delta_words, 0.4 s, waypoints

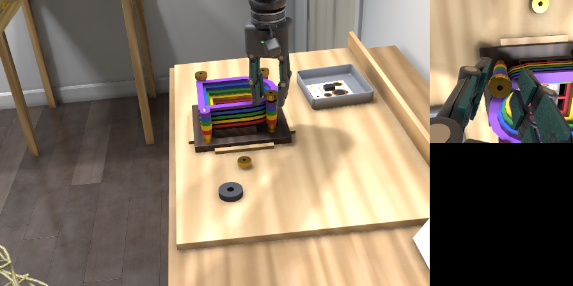R 68 521 986, 0 100 0, -96 0 28, 36. Camera 640, -4 54 84, 100 8 0

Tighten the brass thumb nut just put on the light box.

R right 1 near 1 ccw 48
